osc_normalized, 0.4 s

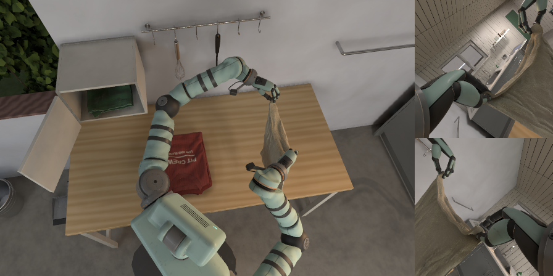R 469 13 1411, 53 4 -85, 85 7 53, 0, tips 13 35 103, 19 45 105, 7 44 104. L 595 231 1411, 26 -43 -87, -46 74 -50, 0, tips 12 -36 103, 17 -46 106, 4 -43 104. Base. Camera -10 -124 2335, 29 36 -89, 79 -62 0

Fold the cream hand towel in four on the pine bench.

[-0.010, 0.001, 0.003, 0.000, 0.000, 0.000, 1.00, 0.000, 0.000, 0.000, 0.000, 0.000, 0.000, 0.000, 0.000, 0.000, -0.010, 0.001, 0.004, 0.000, 0.000, 0.000, 1.00, 0.000, 0.000, 0.000, 0.000, 0.000, 0.000, 0.000, 0.000, 0.000, -0.001, -0.001, 0.000]
